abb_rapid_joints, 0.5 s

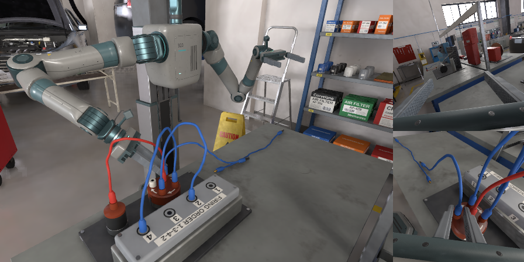R joints 102 110 -125 119 113 -32 -51, 426 -498 120, 60 46 -66, 61 -79 0, 25. L joints 13 31 19 144 -119 68 -4, 553 269 379, 85 -52 -7, -52 -85 -10, 128. Torso joints 734. Base. Camera 913 -937 573, -55 71 -44, 79 62 1
T_ROB_R: MoveAbsJ [102.3,110.3,-124.9,118.6,112.5,-31.6,-50.9], vmax, fine, tool0;
T_ROB_R: g_MoveTo 25.4;
T_ROB_L: MoveAbsJ [12.8,31.2,19.2,143.9,-118.6,67.6,-4.3], vmax, fine, tool0;
T_ROB_L: g_MoveTo 128.0;
Set_torso [733.6];
Set_base [0.0,0.0,0.0];

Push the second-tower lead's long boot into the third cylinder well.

T_ROB_R: MoveAbsJ [94.3,111.4,-107.9,122.7,100.4,-47.0,-33.8], vmax, fine, tool0;
Set_base [0.0,0.1,0.0];
